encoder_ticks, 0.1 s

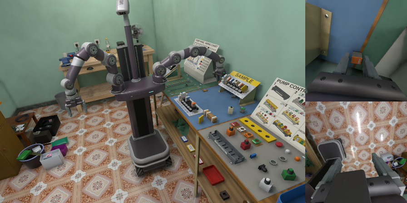R joints 60 7 30 98 0 45 -60, 240 -495 140, 0 0 -100, 0 -100 0, 94. L joints 83 61 7 53 -2 52 17, 128 761 39, -1 12 -99, -99 -16 -1, 42. Torso joints 642. Base. Camera 1386 -256 776, -83 22 -51, 31 94 -10
2727,2122,2385,3169,2048,2565,1369,94,2989,2737,2125,2655,2029,2645,2245,42,642,0,0,2048

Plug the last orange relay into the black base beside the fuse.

2727,2122,2385,3169,2048,2565,1369,94,2989,2741,2129,2655,2029,2636,2245,42,642,0,0,2048
